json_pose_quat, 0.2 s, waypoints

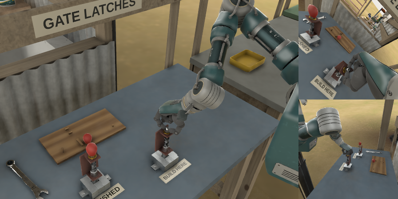R 417 29 150, 0 1 -100, 100 -6 0, 5, tips 18 32 106, 19 60 109, 7 45 62, -10 43 56, -22 42 51. Base. Camera 103 683 837, 41 -68 -61, -84 -55 5
{"arm": {"position": [0.417, 0.029, 0.150], "rotation": [0.004, -0.728, -0.685, -0.003], "gripper": 0.005, "thumb": [0.018, 0.032, 0.106], "index": [0.019, 0.060, 0.109], "middle": [0.007, 0.045, 0.062], "ring": [-0.010, 0.043, 0.056], "little": [-0.022, 0.042, 0.051]}, "base": [0.000, 0.000, 0.000]}

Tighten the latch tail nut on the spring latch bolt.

{"arm": {"position": [0.416, 0.029, 0.149], "rotation": [0.000, -0.881, -0.473, 0.001], "gripper": 0.000, "thumb": [0.019, 0.042, 0.101], "index": [0.021, 0.048, 0.102], "little": [-0.021, 0.042, 0.051]}}
